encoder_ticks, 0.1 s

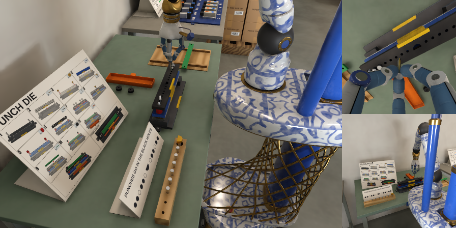R joints -31 16 -43 124 16 45 -53, 415 -47 1014, 0 1 -100, 87 50 1, 6, tips 0 -10 146, 9 6 146, -11 6 146. Torso joints 593. Base. Camera 233 854 1530, 15 -73 -66, -98 -20 0
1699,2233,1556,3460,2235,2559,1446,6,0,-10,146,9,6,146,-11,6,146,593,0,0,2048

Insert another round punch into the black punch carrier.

1757,2279,1545,3439,2270,2554,1357,0,0,1,140,-5,-3,137,5,-1,137,593,0,0,2048
